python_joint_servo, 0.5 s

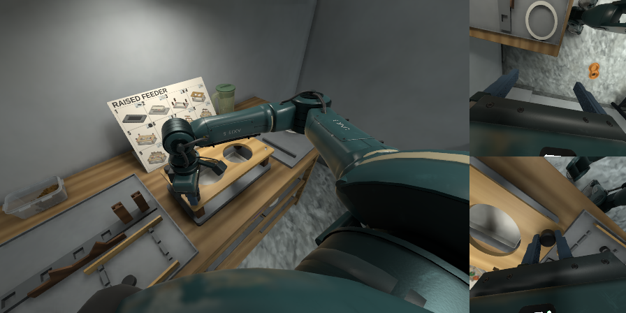R joints 82 36 -89 112 -98 89 -163, 404 -113 122, 1 -1 -100, -85 53 -1, 29. L joints 110 104 -81 132 105 -114 131, 242 413 278, 1 0 -100, -98 -18 -1, 110. Torso joints 401. Base. Head -34 42. Camera 99 -47 536, 62 -41 -67, -56 -83 0
right.servo_j([1.432, 0.633, -1.559, 1.953, -1.709, 1.554, -2.837])
right.gripper.move(0.029)
left.servo_j([1.919, 1.815, -1.421, 2.296, 1.841, -1.982, 2.279])
left.gripper.move(0.110)
torso.move(0.401)
base.move(0.000, 0.000, 0.000)
head.move(-0.590, 0.733)

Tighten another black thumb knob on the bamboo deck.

right.servo_j([1.420, 0.637, -1.543, 1.956, -1.714, 1.561, -1.966])
right.gripper.move(0.000)
left.servo_j([1.920, 1.814, -1.419, 2.295, 1.843, -1.984, 2.280])
torso.move(0.400)
